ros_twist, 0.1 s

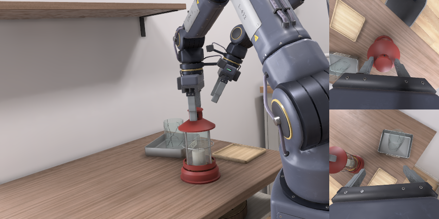R 543 -231 214, 40 27 -88, 57 -82 0, 110. L 479 -28 198, 0 0 -100, -44 90 0, 61. Base. Camera -114 749 413, 66 -72 -19, -74 -66 -9

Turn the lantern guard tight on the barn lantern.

right_twist: {linear: {x: 0.000, y: 0.000, z: 0.000}, angular: {x: 0.00, y: 0.00, z: 0.00}}
right_gripper: {position: 0.110}
left_twist: {linear: {x: 0.002, y: -0.004, z: 0.004}, angular: {x: 0.00, y: 0.00, z: 2.05}}
left_gripper: {position: 0.061}
cmd_vel: {linear: {x: 0.000, y: 0.000}, angular: {z: 0.00}}
